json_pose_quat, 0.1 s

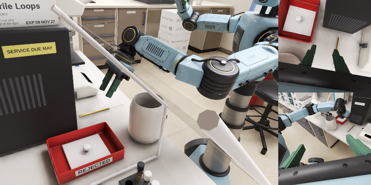R 433 -49 411, -12 88 -45, 99 14 0, 110. L 585 424 138, 35 37 -86, 71 -71 -1, 45. Camera 356 1022 508, 16 -85 -50, -97 -22 8
{"right": {"position": [0.433, -0.049, 0.411], "rotation": [0.396, -0.561, -0.642, -0.342], "gripper": 0.110}, "left": {"position": [0.585, 0.424, 0.138], "rotation": [0.107, -0.892, -0.367, -0.242], "gripper": 0.045}}

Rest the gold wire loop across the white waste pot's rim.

{"right": {"position": [0.433, -0.048, 0.411]}, "left": {"position": [0.622, 0.419, 0.105]}}
